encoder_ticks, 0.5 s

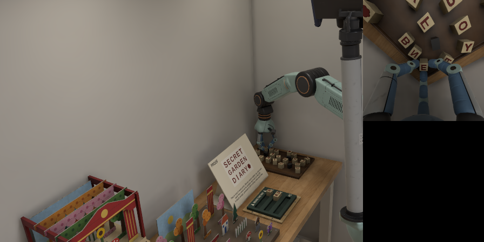R joints -2 62 54 0 58 -50, 652 26 28, 0 1 -100, 62 78 0, 21, tips 0 -18 147, 16 10 147, -16 9 147. Torso joints 287. Base. Camera -822 1017 943, 86 -33 -39, -40 -91 -10
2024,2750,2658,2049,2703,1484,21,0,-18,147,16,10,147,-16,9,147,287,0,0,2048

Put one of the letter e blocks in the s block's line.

2024,2750,2659,2049,2703,1483,1,0,-11,145,7,4,144,-9,5,144,287,0,0,2048
